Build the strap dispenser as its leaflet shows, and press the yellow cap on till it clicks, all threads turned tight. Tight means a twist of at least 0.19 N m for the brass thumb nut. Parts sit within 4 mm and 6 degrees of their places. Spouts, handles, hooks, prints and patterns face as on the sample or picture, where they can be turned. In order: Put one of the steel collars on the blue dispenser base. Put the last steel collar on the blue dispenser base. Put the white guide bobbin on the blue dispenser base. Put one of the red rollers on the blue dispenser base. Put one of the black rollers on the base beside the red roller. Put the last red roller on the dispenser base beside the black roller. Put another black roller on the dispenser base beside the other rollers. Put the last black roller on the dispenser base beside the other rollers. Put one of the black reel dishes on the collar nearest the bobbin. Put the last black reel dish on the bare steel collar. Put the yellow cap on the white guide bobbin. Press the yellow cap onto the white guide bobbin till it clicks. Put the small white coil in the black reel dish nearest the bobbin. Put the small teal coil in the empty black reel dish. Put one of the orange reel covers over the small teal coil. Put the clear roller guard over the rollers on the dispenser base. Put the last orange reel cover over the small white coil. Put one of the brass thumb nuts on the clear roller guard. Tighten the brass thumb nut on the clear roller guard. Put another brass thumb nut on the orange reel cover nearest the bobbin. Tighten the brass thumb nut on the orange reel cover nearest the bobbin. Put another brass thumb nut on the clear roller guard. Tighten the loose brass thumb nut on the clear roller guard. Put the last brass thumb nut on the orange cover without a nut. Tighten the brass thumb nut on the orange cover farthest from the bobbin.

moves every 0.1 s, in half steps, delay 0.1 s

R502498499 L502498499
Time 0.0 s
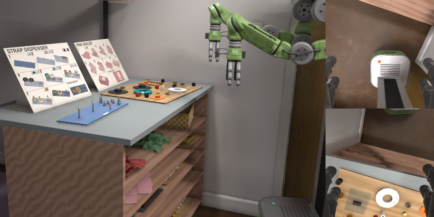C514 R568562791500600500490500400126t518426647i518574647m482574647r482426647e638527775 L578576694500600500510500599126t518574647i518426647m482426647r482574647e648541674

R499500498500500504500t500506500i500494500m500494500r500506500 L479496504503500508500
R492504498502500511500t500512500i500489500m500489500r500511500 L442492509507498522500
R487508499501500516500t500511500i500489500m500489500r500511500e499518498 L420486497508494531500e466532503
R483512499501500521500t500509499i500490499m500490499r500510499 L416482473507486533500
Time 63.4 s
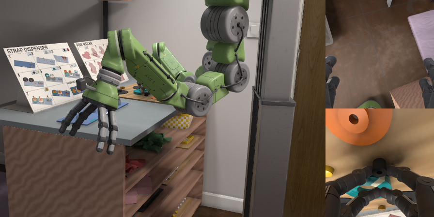C514 R474604757470588536423500437015t519485646i518516646m482506643r482495643e536581680 L450580481467591474425492565126t518574647i518426647m482426647r482574647e521566538

hold
R502482499
R497464495500504500500
R481454477500510500500
R462454455500516500500
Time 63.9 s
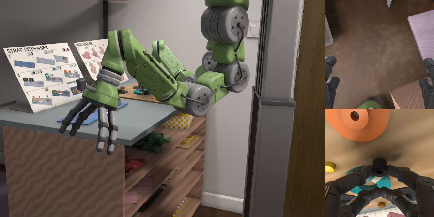C514 R473600756471588537421500439015t519485646i518516646m482506643r482495643e534580680 L450580481467591474425492565126t518574647i518426647m482426647r482574647e521566538

R448468436500524500500
R440486424500528500500
R436496422500530500500
R436498422500530500500
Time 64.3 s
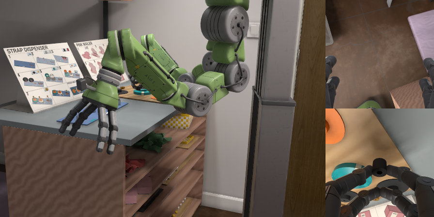C514 R461594742479588542411500454015t519485646i518516646m482506643r482495643e527578676 L450580481467591474425492565126t518574647i518426647m482426647r482574647e521566538

R436498422498528501500
R436498422498528501500
R436498422500528500500
R440498424500528500500
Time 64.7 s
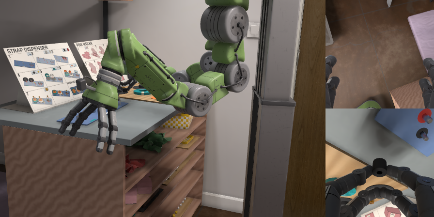C514 R447594725489588546403500475015t519485646i518516646m482506643r482495643e516574671 L450580481467591474425492565126t518574647i518426647m482426647r482574647e521566538

R445498433498526501500
R454498442499522503500
R465506456499516503500
R479512471498510501500
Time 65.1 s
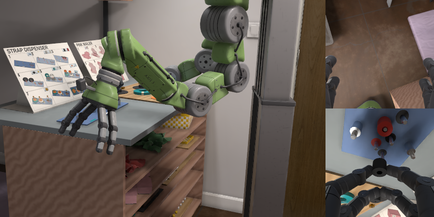C514 R435594711497588547400500494015t519485646i518516646m482506643r482495643e505569666 L450580481467591474425492565126t518574647i518426647m482426647r482574647e521566538

R491516487
R498518497
R503512501
R504504502500500500500
